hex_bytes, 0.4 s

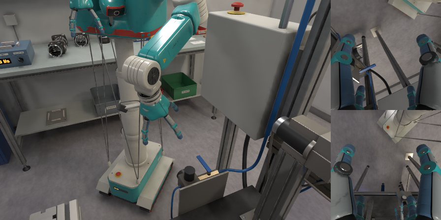R -308 185 862, 0 100 0, 93 0 -37, 126, tips 0 -73 123, 72 0 123, 0 72 123, -72 0 123. L -14 393 525, 20 93 30, -74 -6 67, 126, tips 0 73 123, 73 0 123, 0 -72 123, -73 0 123. Camera 1418, 0 54 84, 100 0 0

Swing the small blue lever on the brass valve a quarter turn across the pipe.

7FF80080080080080000080080080080080080080080080080080080083382F7B680080080000A800800800800800800800800800800800800
